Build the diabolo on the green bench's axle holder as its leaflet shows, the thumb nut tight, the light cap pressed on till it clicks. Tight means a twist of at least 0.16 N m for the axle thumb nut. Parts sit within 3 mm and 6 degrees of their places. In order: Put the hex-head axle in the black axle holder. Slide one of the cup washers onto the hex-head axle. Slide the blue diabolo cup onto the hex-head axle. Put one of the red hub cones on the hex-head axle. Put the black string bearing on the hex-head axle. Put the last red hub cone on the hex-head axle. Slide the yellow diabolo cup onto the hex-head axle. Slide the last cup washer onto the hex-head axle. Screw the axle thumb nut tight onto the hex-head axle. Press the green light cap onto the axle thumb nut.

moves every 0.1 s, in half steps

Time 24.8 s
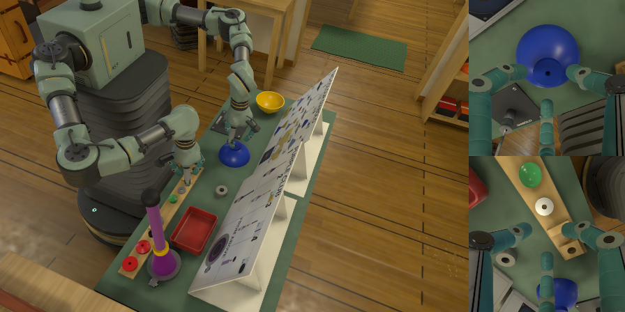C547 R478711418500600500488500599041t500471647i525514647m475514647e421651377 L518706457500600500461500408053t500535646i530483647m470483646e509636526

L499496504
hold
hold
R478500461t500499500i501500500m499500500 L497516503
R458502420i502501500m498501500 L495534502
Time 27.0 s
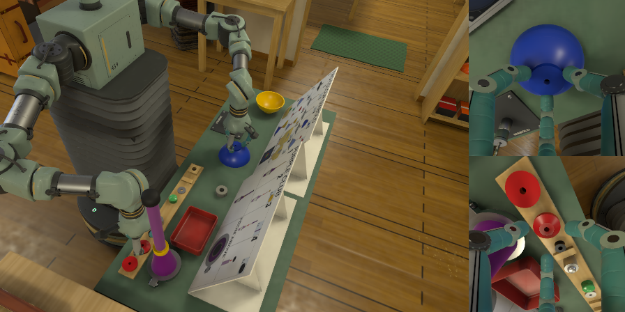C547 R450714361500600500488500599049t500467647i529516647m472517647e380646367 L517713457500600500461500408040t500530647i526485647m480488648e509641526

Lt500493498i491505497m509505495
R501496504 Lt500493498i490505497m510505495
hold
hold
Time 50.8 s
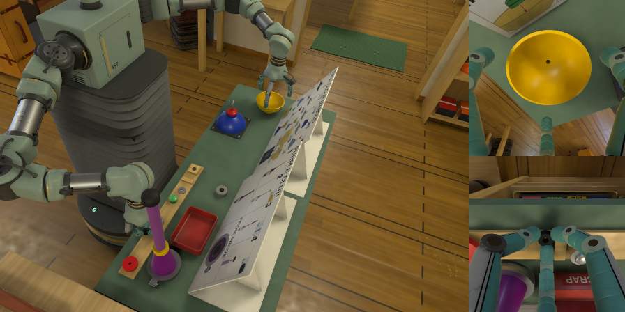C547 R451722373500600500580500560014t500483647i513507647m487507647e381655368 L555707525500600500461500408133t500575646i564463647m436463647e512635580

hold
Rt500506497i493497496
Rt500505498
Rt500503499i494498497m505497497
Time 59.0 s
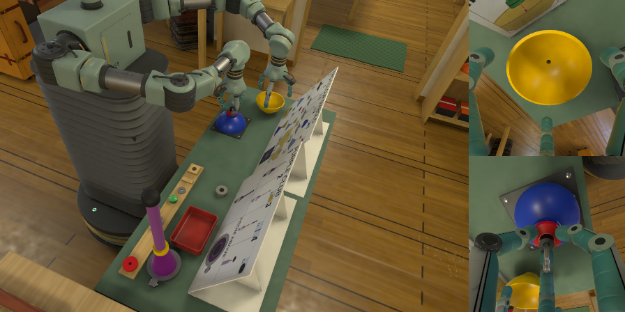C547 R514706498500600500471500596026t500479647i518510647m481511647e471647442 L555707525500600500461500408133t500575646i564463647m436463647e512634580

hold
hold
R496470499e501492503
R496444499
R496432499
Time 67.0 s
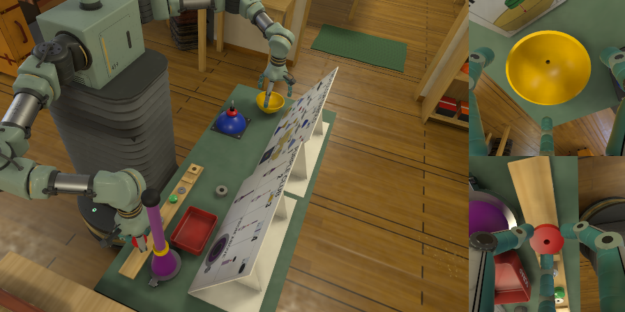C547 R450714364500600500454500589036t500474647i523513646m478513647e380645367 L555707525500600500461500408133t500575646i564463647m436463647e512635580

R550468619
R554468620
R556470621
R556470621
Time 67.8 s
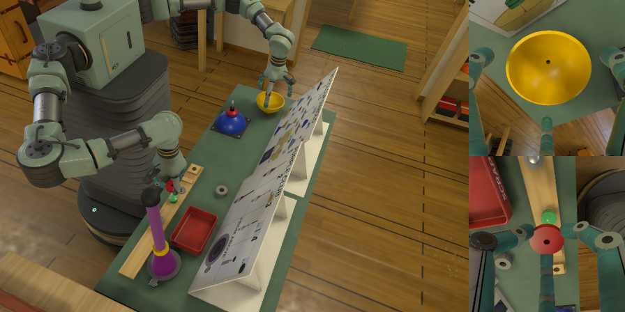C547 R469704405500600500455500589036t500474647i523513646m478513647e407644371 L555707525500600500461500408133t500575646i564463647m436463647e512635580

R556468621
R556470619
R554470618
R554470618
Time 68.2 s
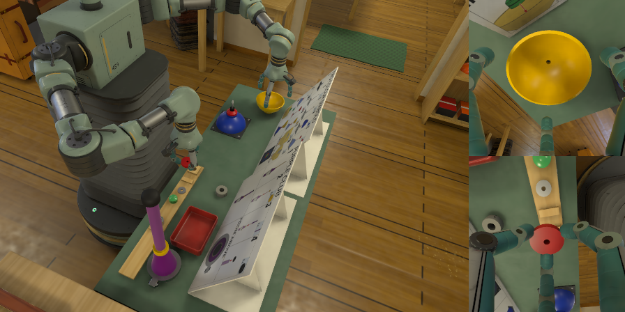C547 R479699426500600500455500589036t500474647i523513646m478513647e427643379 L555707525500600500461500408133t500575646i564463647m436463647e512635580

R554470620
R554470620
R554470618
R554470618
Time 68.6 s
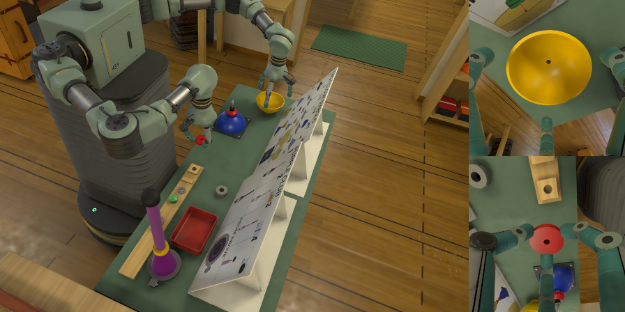C547 R489694446500600500454500589036t500474647i523513646m478513647e445641392 L555707525500600500461500408133t500575646i564463647m436463647e512635580

R554470618
R554470618
R554470618
R553470618
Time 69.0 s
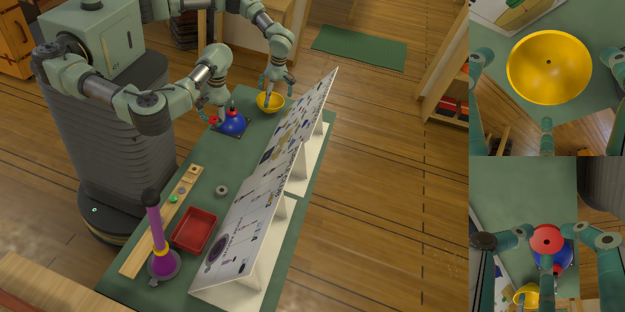C547 R499690467499600500455500589036t500474647i523513646m478513647e459637410 L555707525500600500461500408133t500575646i564463647m436463647e512635580

R553470618
R551470615
R549472608
R545474598
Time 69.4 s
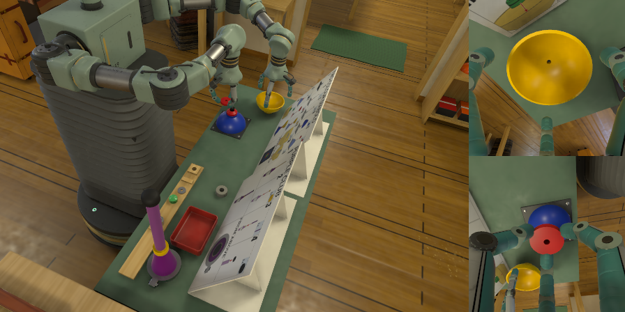C547 R509685487499600500454500589036t500474647i523513646m478513647e468633430 L555707525500600500461500408133t500575646i564463647m436463647e512635580

R536480580
R524484559
R514488534
hold
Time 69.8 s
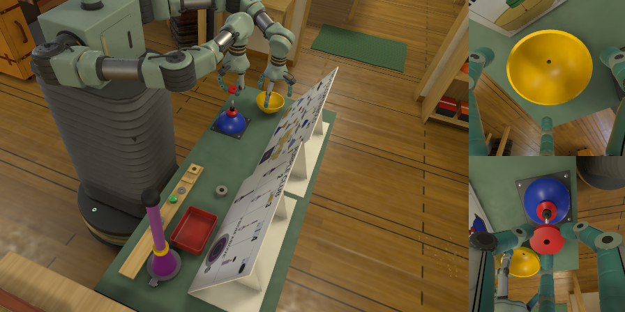C547 R514682499499600500454500589036t500474647i523513646m478513647e471630444 L555707525500600500461500408133t500575646i564463647m436463647e512635580

hold
hold
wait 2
R495498496
hold
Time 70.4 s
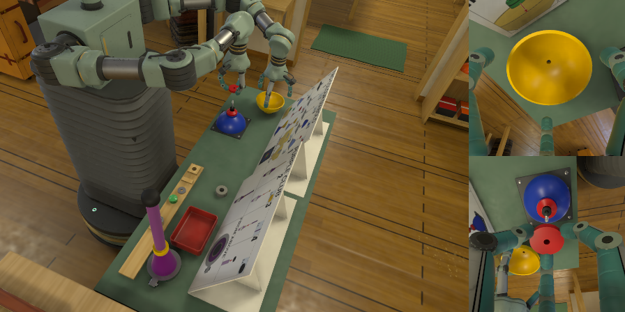C547 R515682499500600500454500589036t500474647i523513646m478513647e471630444 L555707525500600500461500408133t500575646i564463647m436463647e512635580

R495498496t500509496m512495495
hold
R496498499
R496498499
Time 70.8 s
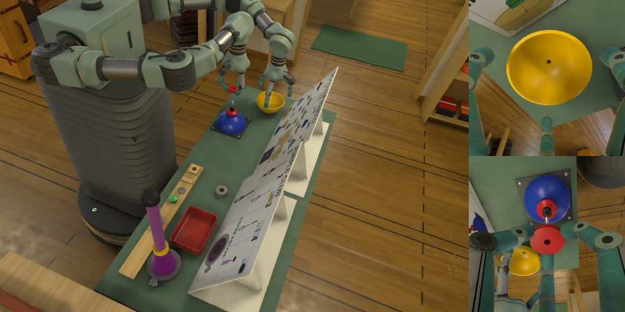C547 R514682499500600500454500589035t500475646i523513646m478514647e471630444 L555707525500600500461500408133t500575646i564463647m436463647e512635580

hold
R496498499
R496514499
R495534496
R495546496
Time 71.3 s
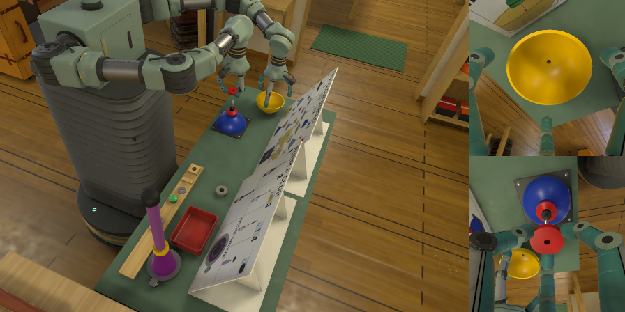C547 R514686499500600500454500589035t500475646i523513646m478514647e471632444 L555707525500600500461500408133t500575646i564463647m436463647e512635580

R497542497
R497530497
R496518499m511493495
R496512499
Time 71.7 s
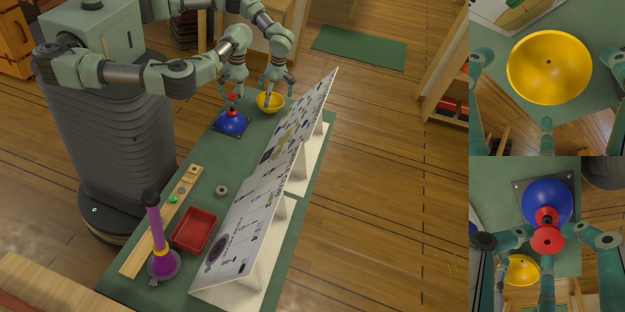C547 R514692499500600500454500589035t500475646i523513646m478513646e471636443 L555707525500600500461500408133t500575646i564463647m436463647e512635580

R496510499
R498506499
hold
hold
R496498499
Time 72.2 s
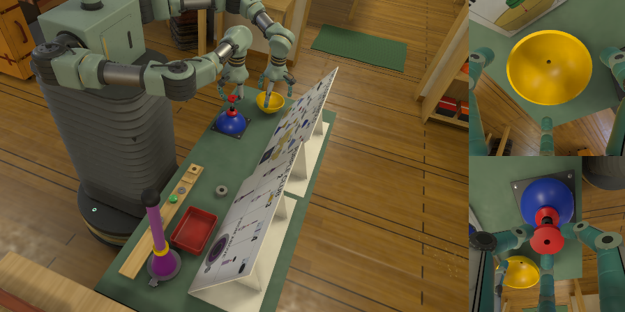C547 R514693499500600500454500589035t500475646i523513646m478513646e471637443 L555707525500600500461500408133t500575646i564463647m436463647e512635580

hold
hold
R496518499
R496536499
R496546499
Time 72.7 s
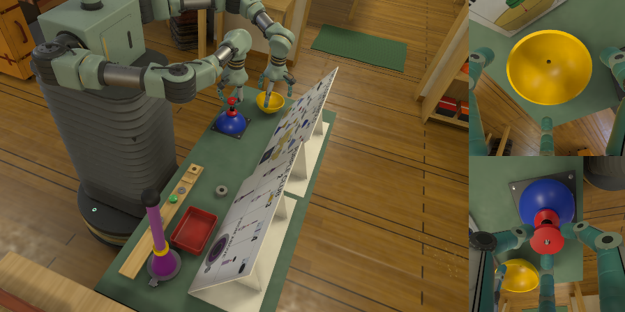C547 R514697499500600500454500589035t500475646i523513646m478513646e471639443 L555707525500600500461500408133t500575646i564463647m436463647e512635580

R498542499t500507498i491495497m508495497
Rt500502499i497498499m503498499
R496510499t500499500i501500500m499500500
R496500499t500498500i502501500m498501500
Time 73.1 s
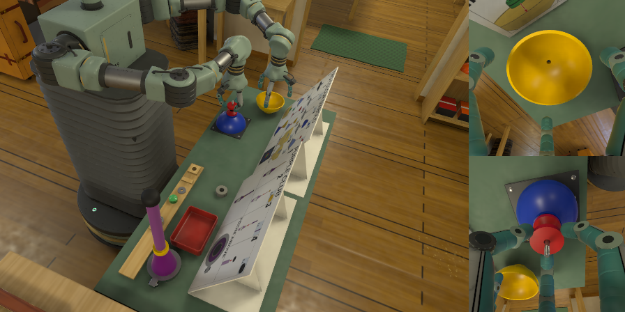C547 R514701499500600500454500589038t500473646i524514647m477514647e471643443 L555707525500600500461500408133t500575646i564463647m436463647e512635580

Rt500497500i503502500m497502500
Rt500496500i504502500m497502500
Ri503502500
Rm497502500
Rt500499500m498501500
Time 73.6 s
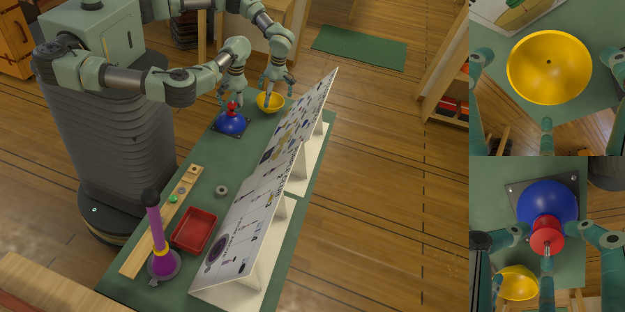C547 R514702499500600500454500589047t500469646i528516647m473516647e471643443 L555707525500600500461500408133t500575646i564463647m436463647e512635580

Rt500499500
hold
Rt500499500
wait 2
R497480497500498500500e499498502 L494512498
R498466493500496500500i498499499m501499499 L492528497
R505460479500490500500i499500500m500499500 L492534497
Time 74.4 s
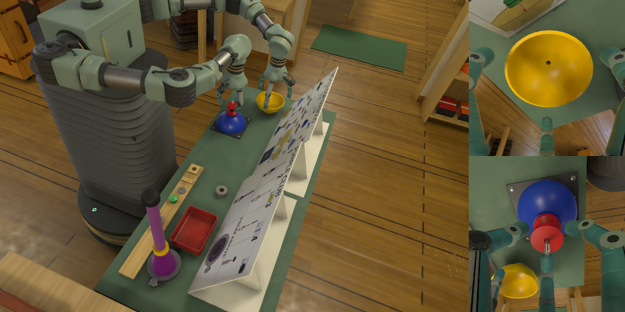C547 R514699498500600500454500589048t500468646i528516647m472516647e471642442 L555709525500600500461500408133t500575646i564463647m436463647e512635580

R507466460500482500500i499500500m501499500 L494530498
R501478435500474500500t500504499i495497499m505497499 L496518499
R489490416500468500500t500502500i499499500m501500500 Lt500495500i498501499m503502499
R467508400500462500500t500502500i497498499m504498499 Li497502499
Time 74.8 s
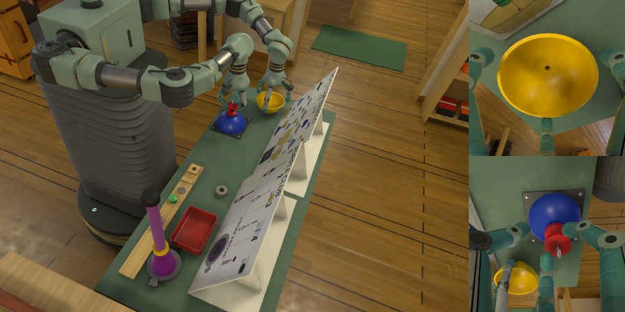C547 R515695489500600500442500581042t500470646i525514646m475514646e469639435 L555714525500600500461500408131t500574646i564463647m436463647e512638579

R451518390500458500500t500501501i500500501m500500501 Li497502500m504502500
R437528387500454500500t500502499i497498499m503498499 Lt500497500i496503500m505503500
R432530385500454500500t500502500i500500501m500500501 Li495503500m505503500
R429532387500454500500t500503499i497498499m504498499 Lt500498500m505503500
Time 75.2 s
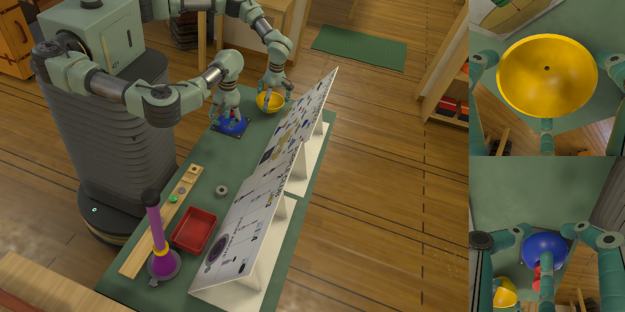C547 R506700470500600500423500563039t500472646i524514646m477513646e462640415 L555714525500600500461500408119t500568646i559466647m442467646e512638580

R433530392499456502500t500500501i501500501m499501501 Lt500498500i496502500m505503500
R454520425499468502500m499501500 Lt500497500i495503500m501500500
R475508462 Lt500497500
Lt500500501i498501501m503502501
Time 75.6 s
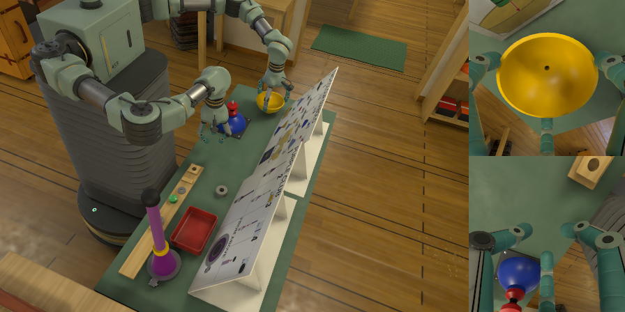C547 R497704455500600500411500546039t500472647i524513647m476514646e453641401 L555714525500600500461500408114t500566646i556468646m443467646e512638580

R496498499 Lt500496501i494503501m510505501
Lt500495501i492504501m511506501
hold
Li492504501m508505501
hold
L497496497
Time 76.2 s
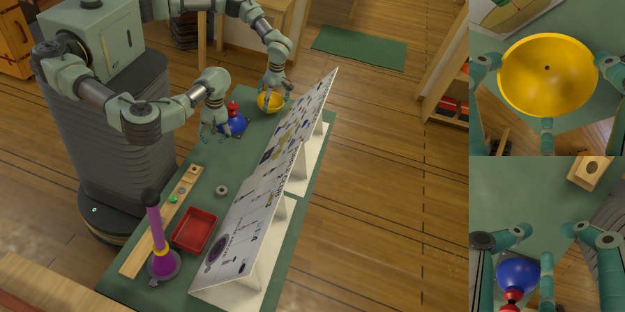C547 R497704455500600500411500546040t500472647i524513647m476514646e453641401 L555714525500600500461500408111t500566647i555469647m445469647e512638580

hold
hold
hold
R476510460500484500500t500501500i498500500 L492480497
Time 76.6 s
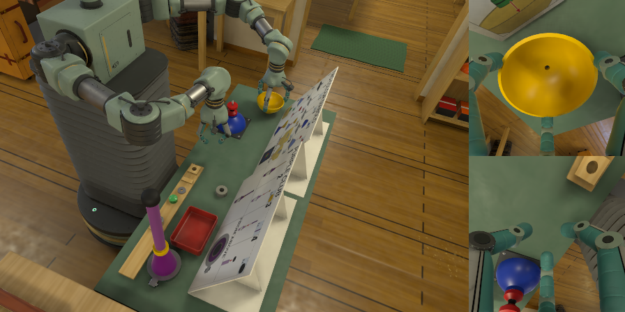C547 R497704455500600500411500546040t500472647i524513647m476514646e453641401 L555713525500600500461500408111t500566647i554469647m446469647e512638579

R453522422500468500500i499500500 L486462493
R436530391500458500500t500504499i495497498m505497499 L468440483
R430530385503454499500t500503500i498499500m503498500 L447426469
R430530385502454501500t500503499i496498499m503498499 L430418459
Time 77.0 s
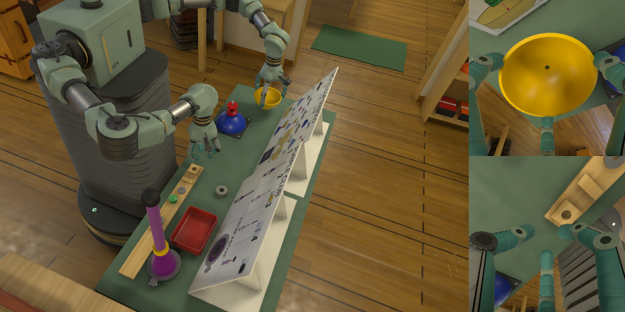C547 R487709437500600500403500523033t500475646i521512646m479512646e441641389 L549704521500600500461500408110t500566647i554469647m446470647e512633581

R431532387500454500500t500501501i500500501m501499501 L417414452
R435530393500456500500t500503499i497498499m503498499 L411412450
R439528401500458500500t500501500i500500501m501500500 L410412448
R450522417500466500500 L408412447t500495500i495503500
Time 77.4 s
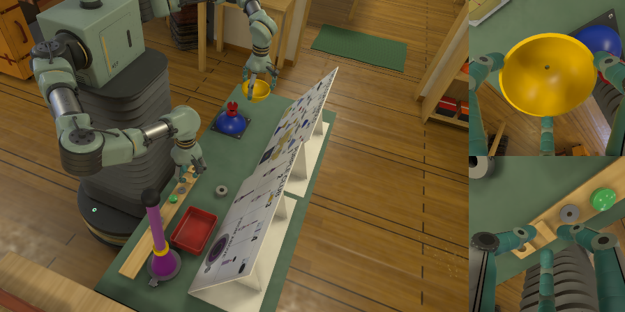C547 R476715419500600500400500497029t500477646i520511646m481511646e424642377 L534689512501600500461500408109t500565647i553470647m446470647e511625580

R461518436500468500500 L409416445
R477510462500456500500m499500501 L411432446
R489502483498436499500 L417450446
R497498497498422499500 L431474455
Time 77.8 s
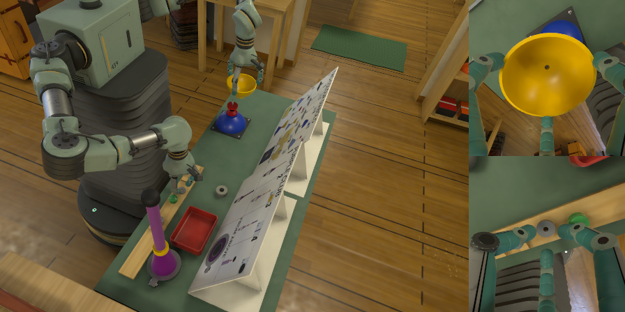C547 R472717412500600500405500468031t500477646i520512647m480512647e416641374 L519678503501600500461500408109t500565647i553470647m447470647e511617574

R499496502498420499500 L447488463
R499496502499442502500 L467498478
hold
R497498501500490500500
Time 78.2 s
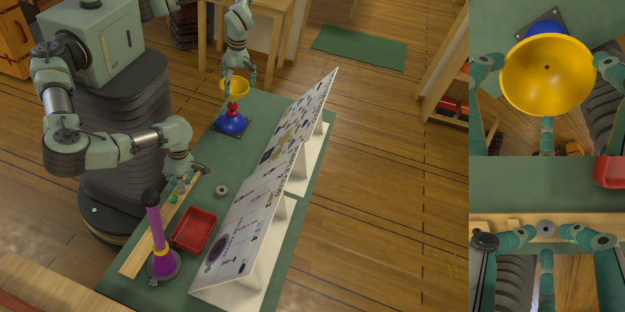C547 R473717412500600500420500440031t500477646i520512647m480512647e417639374 L514678499500600500461500408108t500565647i553470647m447470647e512617569

hold
Lt500496501m506505501
hold
hold
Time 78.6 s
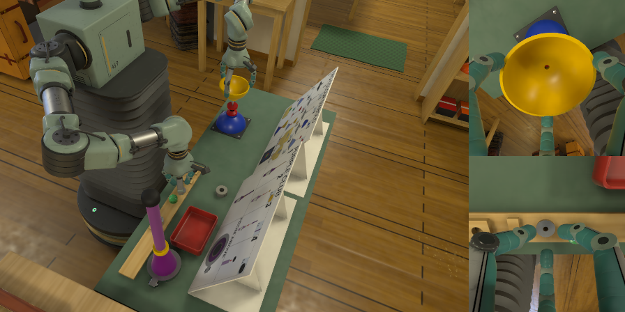C547 R472717412500600500420500439031t500477646i520512647m480512647e417639374 L514678499500600500461500408108t500565647i553470647m447470647e512617569

R499496502
R501496504 L501498504
hold
hold
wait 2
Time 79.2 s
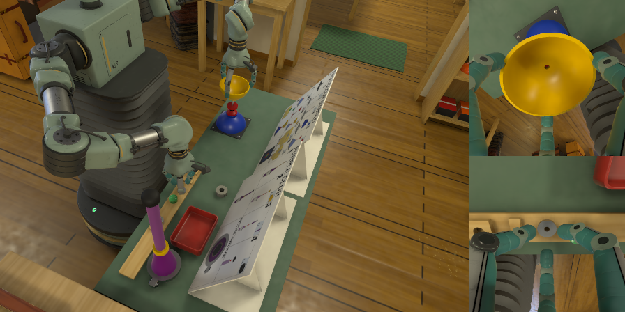C547 R473717413500600500420500439031t500477646i520512647m480512647e417639374 L514678499500600500461500408108t500565647i553470647m447470647e512617569

L497506503
L495514502
L495516502
L497512503
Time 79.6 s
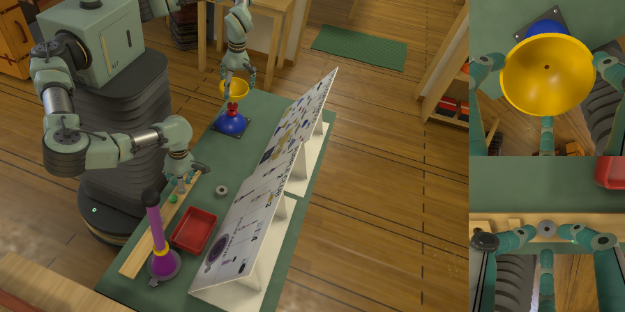C547 R473717413500600500420500439031t500477646i520512647m480512647e417639374 L514680499500600500461500408108t500565647i553470647m447470647e512618570

L497508503
L497508503
L497508501
L497508501
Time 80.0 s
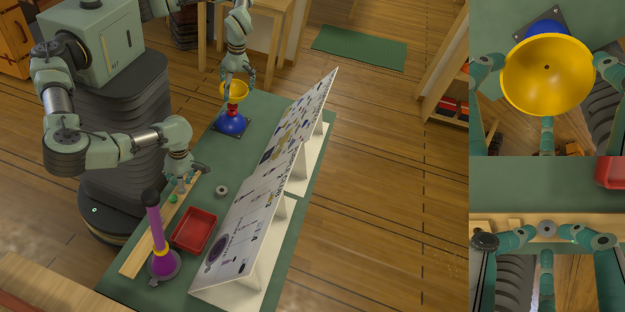C547 R473717413500600500420500439031t500477646i520512647m480512647e417639374 L514682499500600500461500408108t500565647i553470647m447470647e512619570

Li496502501m505505500
hold
hold
L499508502
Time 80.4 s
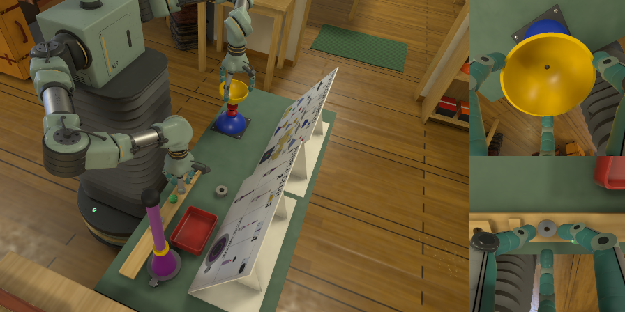C547 R473717413500600500420500439031t500477646i520512647m480512647e417639374 L514683499500600500461500408108t500565647i553470647m446471647e512620570

L499518502
L499524502
L497522501i498502500m504504500
Lt500499500i499501500m502501500
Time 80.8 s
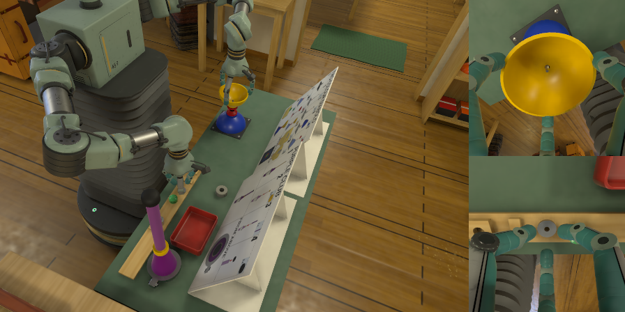C547 R473717413500600500420500439031t500477646i520512647m480512647e417639374 L514687499500600500461500408108t500565647i553471647m446471647e513622570

Lt500501500i501499500m499500500
Lt500502500i502499500m498499500
Lt500504500i503498500m497498500
L499498502t500505500i504498500m496498500
Lt500509500i509494500m491494500
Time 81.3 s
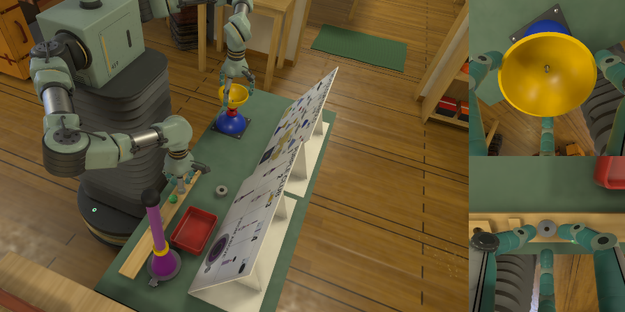C547 R473717413500600500420500439031t500477646i520512647m480512647e417639374 L514688499500600500461500408116t500569647i556469647m443469647e513623570

Lt500507500
Li506495499
Lt500500499m498498499
Lt500499500
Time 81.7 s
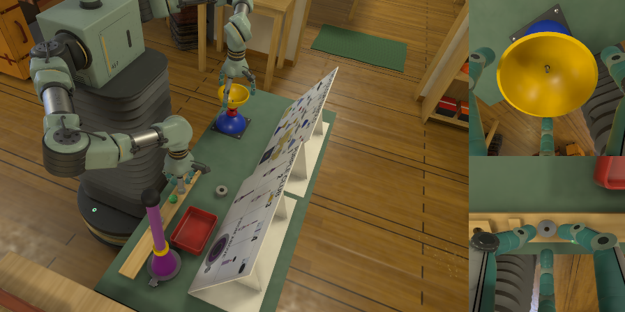C547 R473717413500600500420500439031t500477646i520512647m480512647e417639374 L514688499500600500461500408133t500575647i564463647m436463647e513623570

hold
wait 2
R499510502 L500476506
R499524502 L502456513
R497528501 L509448530
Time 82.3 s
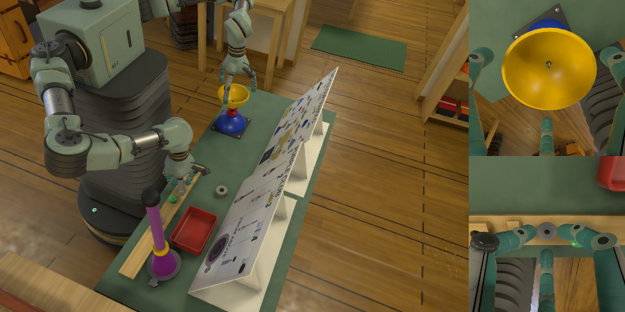C547 R473719413500600500420500439030t500477646i520512647m480512647e417640374 L514683500500600500461500408133t500575647i564463647m435463646e512621570

R497524501 L517460550
R497514501 L525476576
R499506502t500503501i495497500m504498500 L532490598
Rt500504501m505497500 L539496613
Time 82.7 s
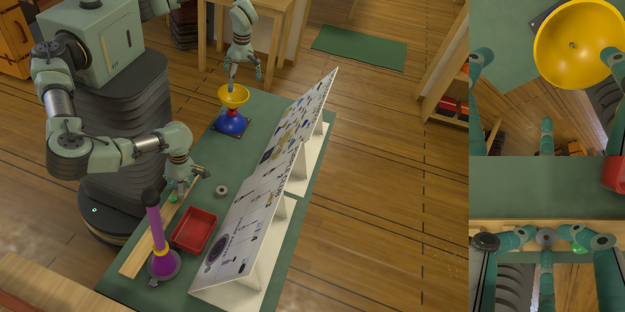C547 R473722413500600500420500439027t500478647i519511647m481511647e418642374 L519680514500600500461500408133t500575647i564463647m435463646e510618581

Rt500505500i495497499 L542500618
Rt500506500i494497500m505497500 L543500621
Rt500506500i495497500m505497500 L541502620
Rt500501499i498499499m502499499 L539500615
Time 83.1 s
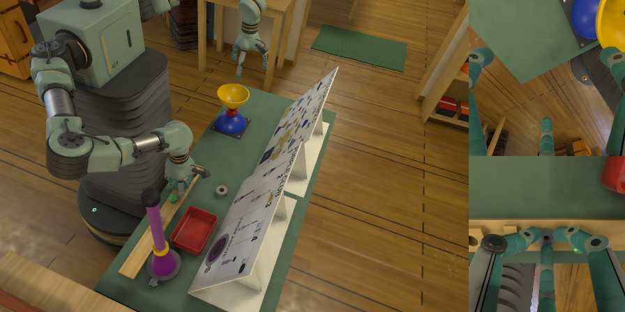C547 R473722413500600500420500439017t500484647i514509648m485509648e418642374 L527680534500600499461499408133t500575647i564463647m435463646e503619599

Rt500503497i495496496m506497496 L536500605
Rt500504497i493496495m507496495 L529500586
Rt500506498i493496497m507496497 L522498565
L512498538
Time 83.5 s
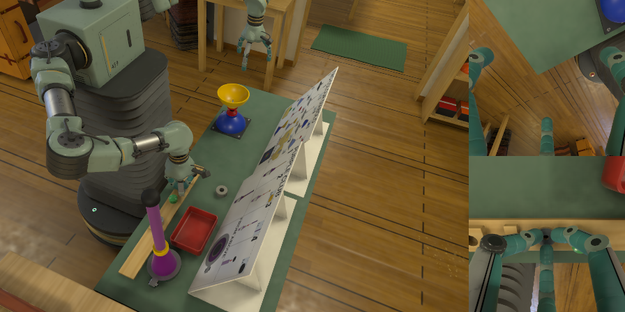C547 R473722413500600500420500439013t500486645i513507646m487507646e418642374 L532680549500600499461499408133t500575647i564463647m435463646e497621610

L504498518
Rt500503499
hold
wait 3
L497496497
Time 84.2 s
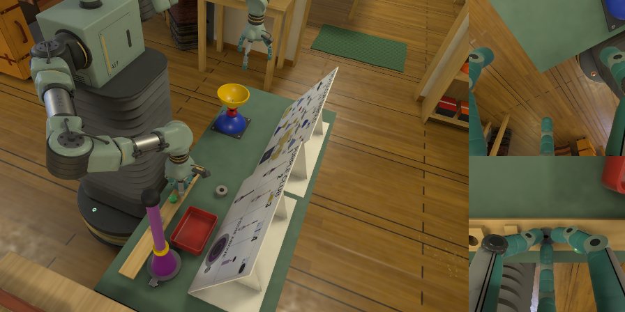C547 R473722413500600500420500439013t500486646i513507646m487507646e418642374 L532681550500600500461500408133t500575647i564463647m435463646e496621611

hold
hold
hold
R499490502
R503476510
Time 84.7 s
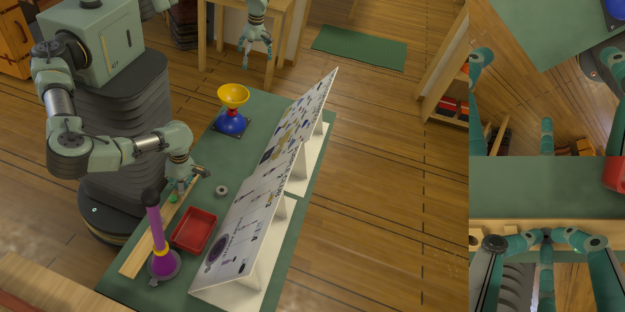C547 R473722413500600500420500440013t500486646i513507646m487507646e418642374 L532680550500600500461500408133t500575647i564463647m435463646e496621611

R510462525
R519454544
R530448567
R540442588
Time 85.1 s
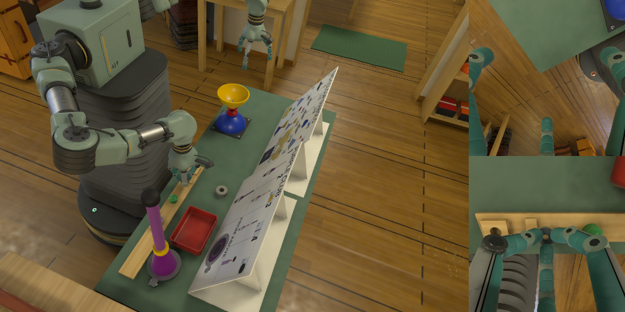C547 R476715419500600500420500439012t500486646i512507646m487507646e423638377 L532680550500600500461500408133t500575647i564463647m435463646e496621611

R548438601t500503499i495498498m505498498
R551436609t500502499i496498498m504498498
R551436611
R551436611
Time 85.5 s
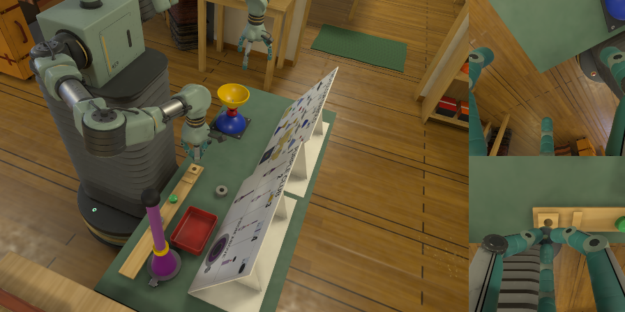C547 R485705438500600500420500440012t500486646i512507646m487507646e438633387 L532680550500600500461500408133t500575647i564463647m435463646e496621611

R551436611
R551436611
R551436611
R551434611
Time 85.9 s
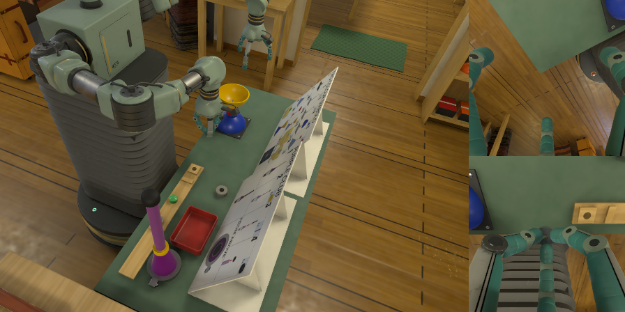C547 R494694457500600500420500440012t500486646i512507646m487507646e452627401 L532680550500600500461500408133t500575647i564463647m435463646e496621611

R549436610
R551436611
R551444611
R551452611
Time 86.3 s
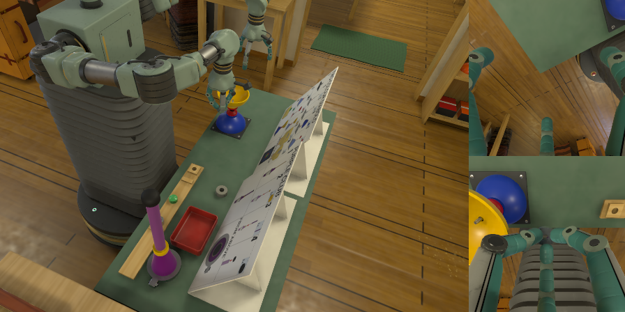C547 R504683476500600500420500439012t500485646i512507646m487507646e462620420 L532680550500600500461500408133t500575647i564463647m435463646e496621611

R547470609
R545484602
R536500585
R527510562
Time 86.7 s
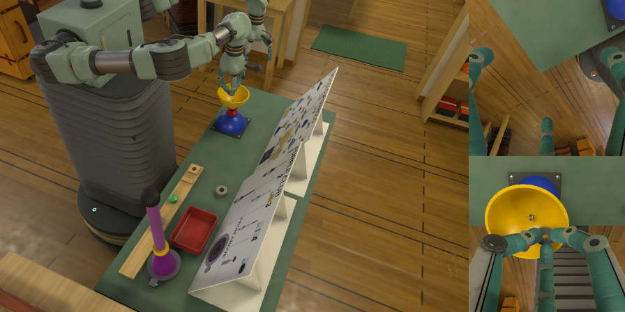C547 R512680494499600500420499439012t500485646i512507646m487507646e468618439 L532681550500600500461500408133t500575647i564463647m435463646e496621611

R515522537
R505530516
R499524502
R496512499
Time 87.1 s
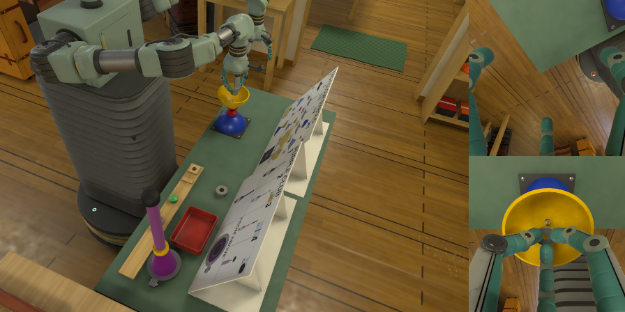C547 R514684499500600500420500439012t500485646i512507646m487507646e470621444 L532680550500600500461500408133t500575647i564463647m435463646e496621610

hold
hold
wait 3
R497498497
R495498496
